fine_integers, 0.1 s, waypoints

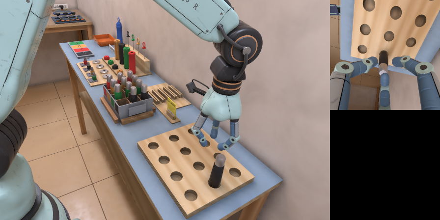R 337 -294 135, 0 1 -100, 79 -61 0, 31, tips 0 -24 147, 20 12 146, -21 12 147. Base. Camera -93 -438 518, 68 47 -57, 60 -80 5
33653,-29412,13518,-28132,-13842,-82,3123,0,-2376,14672,2019,1200,14614,-2053,1162,14695,0,0,0

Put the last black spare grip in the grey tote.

32712,-32693,12712,-28201,-13827,-54,3120,0,-2373,14677,2024,1213,14610,-2049,1148,14699,46,47,0
